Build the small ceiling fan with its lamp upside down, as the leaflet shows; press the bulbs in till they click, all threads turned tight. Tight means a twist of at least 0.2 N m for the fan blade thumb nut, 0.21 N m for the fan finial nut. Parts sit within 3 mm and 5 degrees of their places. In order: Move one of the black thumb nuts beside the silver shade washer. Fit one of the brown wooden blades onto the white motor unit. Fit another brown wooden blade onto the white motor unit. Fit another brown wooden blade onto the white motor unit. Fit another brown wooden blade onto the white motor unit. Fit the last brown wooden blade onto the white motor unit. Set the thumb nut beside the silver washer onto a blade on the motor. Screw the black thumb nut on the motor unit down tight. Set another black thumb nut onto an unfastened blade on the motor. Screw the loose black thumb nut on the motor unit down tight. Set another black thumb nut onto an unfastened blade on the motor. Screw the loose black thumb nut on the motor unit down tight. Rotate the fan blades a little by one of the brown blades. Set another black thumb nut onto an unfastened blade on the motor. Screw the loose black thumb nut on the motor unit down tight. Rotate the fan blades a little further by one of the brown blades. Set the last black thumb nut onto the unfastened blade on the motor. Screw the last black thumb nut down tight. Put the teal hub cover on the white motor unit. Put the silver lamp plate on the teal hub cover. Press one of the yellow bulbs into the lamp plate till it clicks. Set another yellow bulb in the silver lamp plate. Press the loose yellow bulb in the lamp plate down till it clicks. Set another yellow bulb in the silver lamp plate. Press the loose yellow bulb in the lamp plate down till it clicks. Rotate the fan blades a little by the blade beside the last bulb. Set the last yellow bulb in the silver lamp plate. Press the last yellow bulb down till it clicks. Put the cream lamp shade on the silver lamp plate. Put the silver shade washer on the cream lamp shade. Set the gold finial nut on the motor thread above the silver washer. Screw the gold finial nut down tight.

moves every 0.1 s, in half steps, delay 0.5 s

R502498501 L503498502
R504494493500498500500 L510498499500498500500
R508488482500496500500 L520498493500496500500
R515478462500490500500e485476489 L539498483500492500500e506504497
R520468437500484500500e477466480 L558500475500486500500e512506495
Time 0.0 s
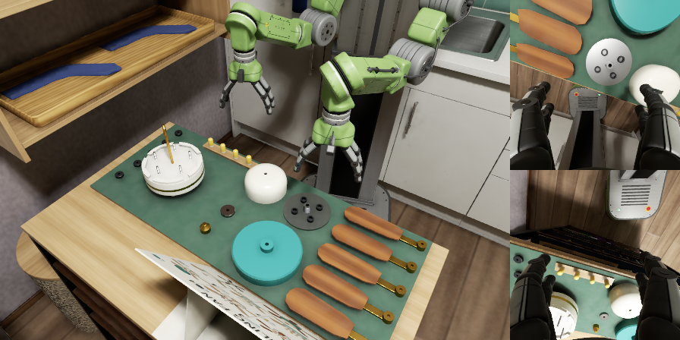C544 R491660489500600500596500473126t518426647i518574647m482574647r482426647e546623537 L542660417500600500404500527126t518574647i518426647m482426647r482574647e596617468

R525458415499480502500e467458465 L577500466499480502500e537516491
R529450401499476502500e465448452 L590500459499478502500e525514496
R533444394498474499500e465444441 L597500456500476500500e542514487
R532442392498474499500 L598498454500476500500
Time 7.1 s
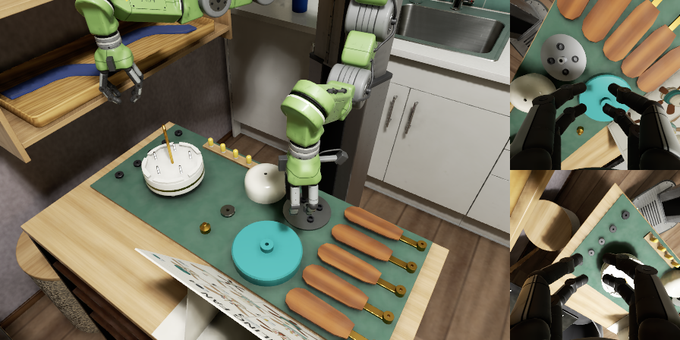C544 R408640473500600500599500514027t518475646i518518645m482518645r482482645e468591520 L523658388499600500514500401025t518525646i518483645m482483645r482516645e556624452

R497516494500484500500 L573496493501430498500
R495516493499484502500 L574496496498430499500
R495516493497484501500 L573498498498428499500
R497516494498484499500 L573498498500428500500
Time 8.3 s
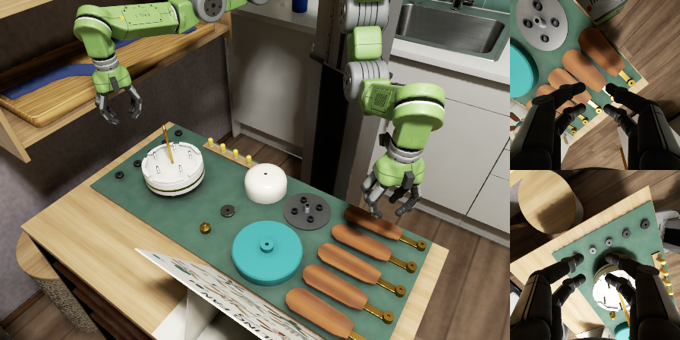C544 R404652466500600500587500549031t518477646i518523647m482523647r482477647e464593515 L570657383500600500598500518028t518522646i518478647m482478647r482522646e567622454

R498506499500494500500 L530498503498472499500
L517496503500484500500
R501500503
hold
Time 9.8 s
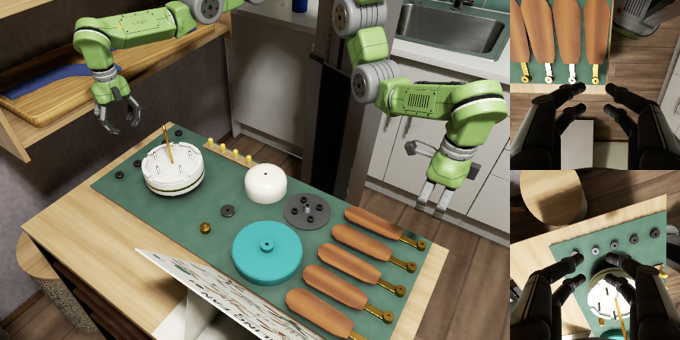C544 R403657464500600500578500563031t518477646i518523647m482523647r482477647e462593513 L593656383500600500559500581028t518522646i518478647m482478647r482522646e572621452

R501532503e500532500 L502532501e500530500
R501544503e498540499 L501544503e500544500
R499546502e498544499 L501548503e500548500
R501546503e500546500 L501544503e500546500
R501542503e500544500 L501542503e500544500
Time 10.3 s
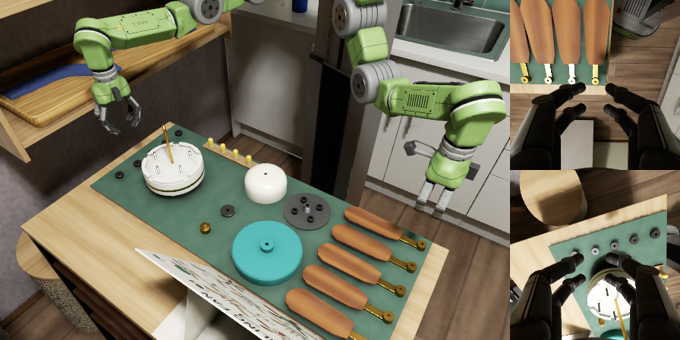C544 R403658464500600500578500563031t518477646i518523647m482523647r482477647e462593513 L592657383500600500559500581028t518522646i518478647m482478647r482522646e572622452

R501542503e500542500 L501542503e500544500
R501540503e498542499 L501542503e500544500
R501540503e498542499 L501540503e500544500
R501540503e498542499 L501540503e500542500
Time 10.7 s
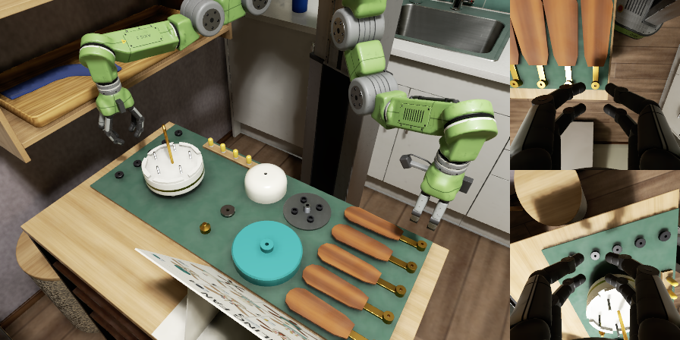C544 R403668464500600500578500563031t518477646i518523647m482523647r482477647e462602513 L593667383500600500559500581028t518522646i518478647m482478647r482522646e572630452

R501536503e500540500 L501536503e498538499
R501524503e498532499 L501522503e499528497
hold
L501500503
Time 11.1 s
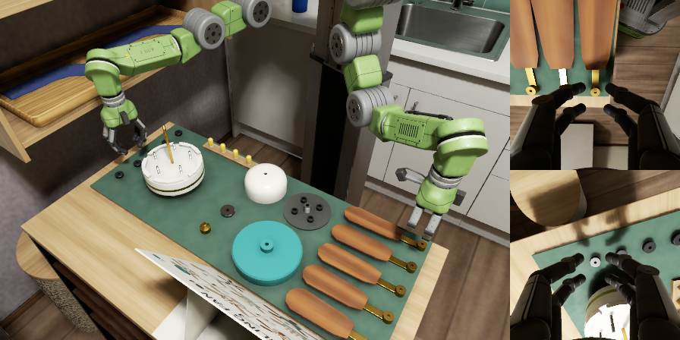C544 R403677464500600500578500563031t518477646i518523647m482523647r482477647e462611513 L593676383500600500559500581028t518522646i518478647m482478647r482522646e572640452

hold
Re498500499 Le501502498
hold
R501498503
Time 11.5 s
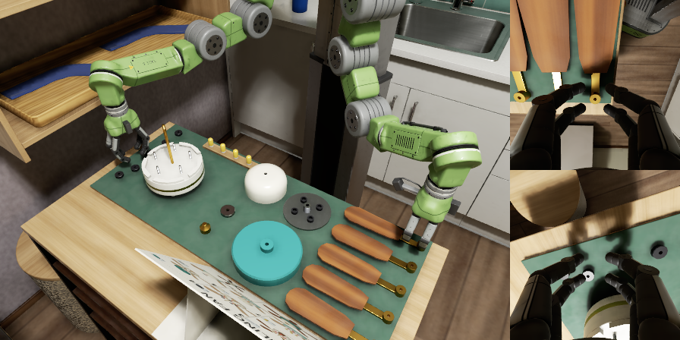C544 R403684464500600500578500563031t518477646i518523647m482523647r482477647e462620513 L592683383500600500559500581028t518522646i518478647m482478647r482522646e572648452

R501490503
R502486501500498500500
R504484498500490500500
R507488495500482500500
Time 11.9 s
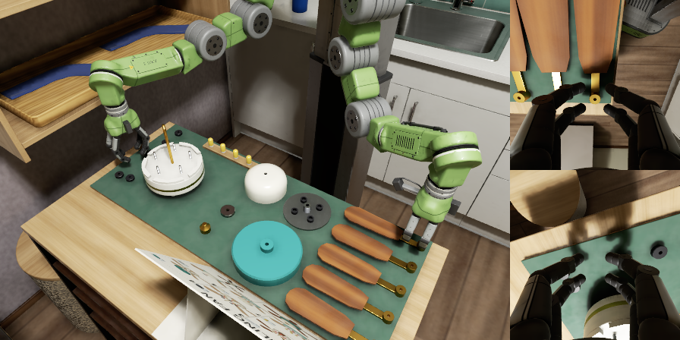C544 R403684464500600500578500563031t518477646i518523647m482523647r482477647e462620513 L593683383500600500559500581028t518522646i518478647m482478647r482522646e572648452

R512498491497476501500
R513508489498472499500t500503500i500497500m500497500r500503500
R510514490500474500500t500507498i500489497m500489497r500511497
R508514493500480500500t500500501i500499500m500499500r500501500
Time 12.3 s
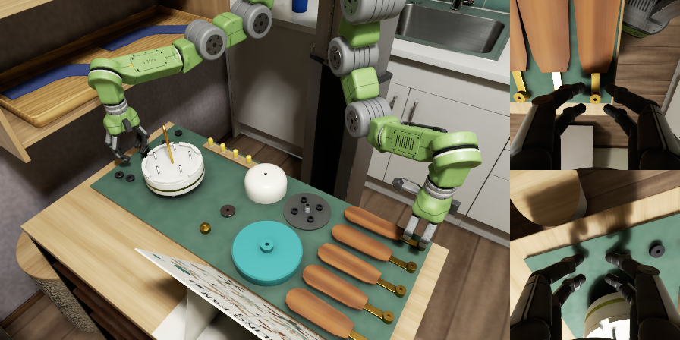C544 R403682464500600500577500563031t518477646i518523647m482523647r482477647e462619513 L593683383500600500559500581028t518522646i518478647m482478647r482522646e572648452

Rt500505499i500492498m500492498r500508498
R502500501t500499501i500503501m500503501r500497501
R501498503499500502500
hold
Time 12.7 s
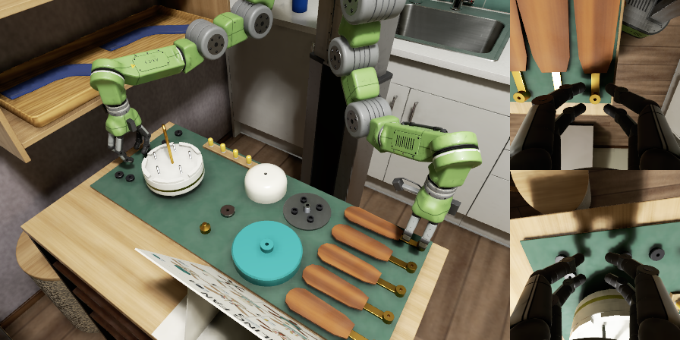C544 R405682461500600500564500577028t518478646i518522647m482522647r482478647e463619512 L593683383500600500559500581028t518522646i518478647m482478647r482522646e572648452

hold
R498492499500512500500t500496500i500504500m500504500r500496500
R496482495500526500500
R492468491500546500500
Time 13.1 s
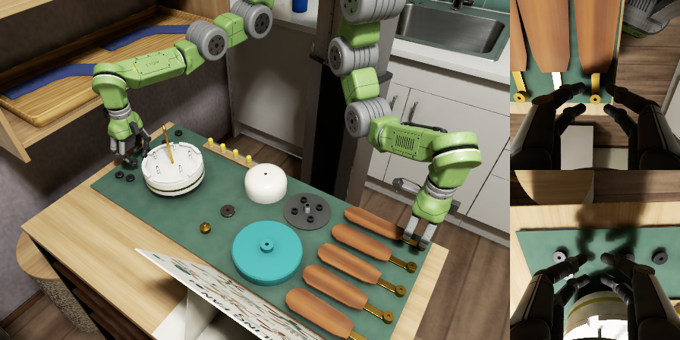C544 R406684460500600500559500581020t518481646i518517646m482517646r482483646e463619512 L593683383500600500559500581028t518522646i518478647m482478647r482522646e572648452

R491458488500564500500
R488448484500582500500
R489446480500594500500
R491456479498598499500
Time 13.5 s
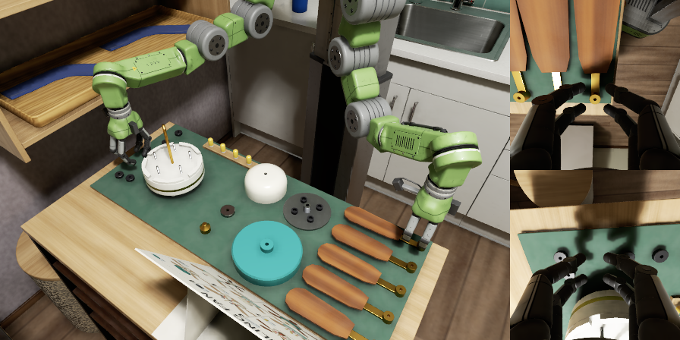C544 R406682460500600500563500577027t518478647i518521646m482521646r482479646e464619512 L593683383500600500559500581028t518522646i518478647m482478647r482522646e572648452

R495468481500600500500
R499482481500600500500
R504494481500600500500
R508510482498600499500
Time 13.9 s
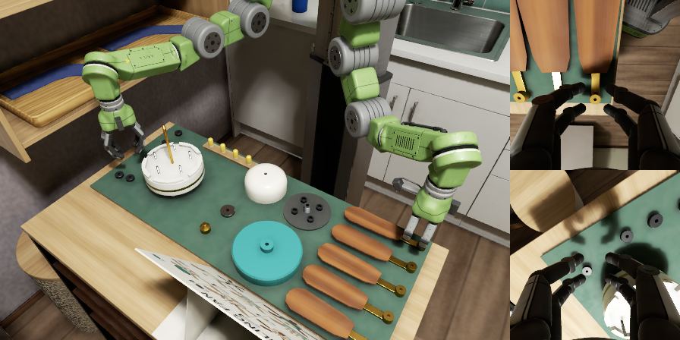C544 R403673456500600500593500536031t518477646i518523646m482523646r482477646e461616509 L593683383500600500559500581028t518522646i518478647m482478647r482522646e572648452

R510522483498600499500
R513538485500600500500
R518548485500598500500
R520550486499590502500
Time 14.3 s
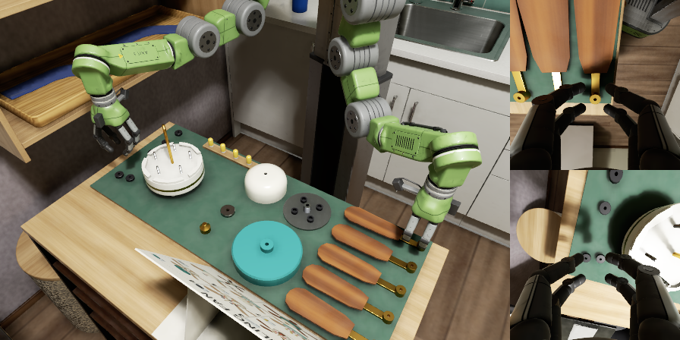C544 R402668451500600500593500463031t518476646i518523646m482523646r482477646e458613505 L593683383500600500559500581028t518522646i518478647m482478647r482522646e572648452

R516544488499576502500
R513534494498556499500
R508520498498536499500
R504508500499518502500
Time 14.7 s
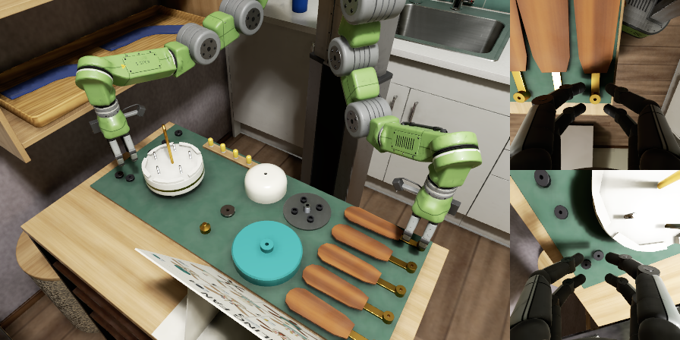C544 R405674447500600501543500410031t518476646i518523646m482523646r482477646e458617502 L593683383500600500559500581028t518522646i518478647m482478647r482522646e572648452

hold
hold
hold
R500506504
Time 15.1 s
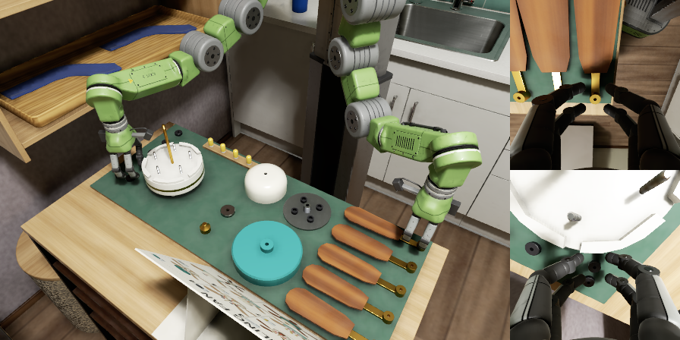C544 R408682444500600500498500400031t518476646i518523646m482523646r482477646e460622501 L593683383500600500559500581028t518522646i518478647m482478647r482522646e572648452

R500512504
R501522503498498499500
R501528503
R500528504
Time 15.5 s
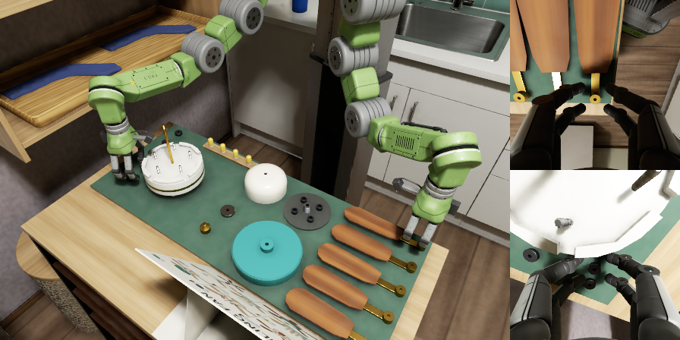C544 R408683444500600500490500401031t518476646i518523646m482523646r482477646e461623501 L593683383500600500559500581028t518522646i518478647m482478647r482522646e572648452

R501520503
hold
hold
hold
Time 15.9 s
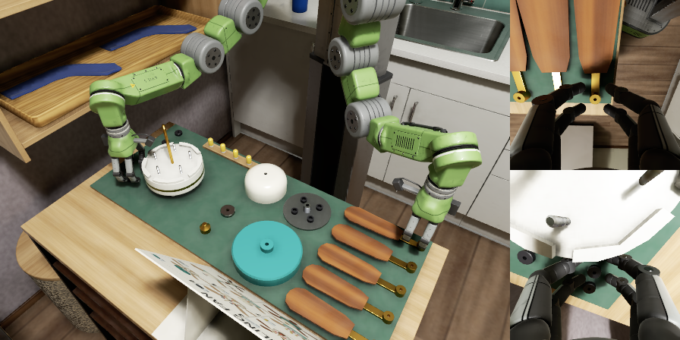C544 R408686444500600500490500400031t518476646i518523646m482523646r482477646e461623501 L593683383500600500559500581028t518522646i518478647m482478647r482522646e572648452

Rt500503500i500498500m500498500r500502500
Rt500505500i500496500m500496500r500504500
R501500503i500496500m500496500r500504500
Rt500505500i500496500m500496500r500504500
